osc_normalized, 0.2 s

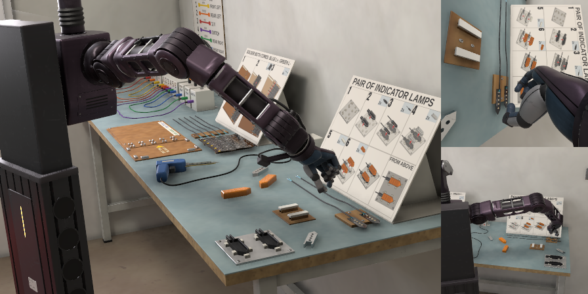R 260 -675 91, 16 -45 -88, 92 39 -3, 14, tips 14 21 90, 14 58 91, 5 36 62, -9 33 55, -18 33 50. Base. Camera -876 -1655 615, 62 74 -26, 75 -66 -7

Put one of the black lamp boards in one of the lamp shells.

[0.104, -0.035, -0.039, 0.207, -0.089, -0.295, 0.66, 0.000, 0.000, 0.000, 0.000, 0.000, 0.000, 0.000, 0.000, 0.000, 0.000, 0.000, 0.000, 0.000, 0.000, 0.000, 0.000, 0.000, 0.000]
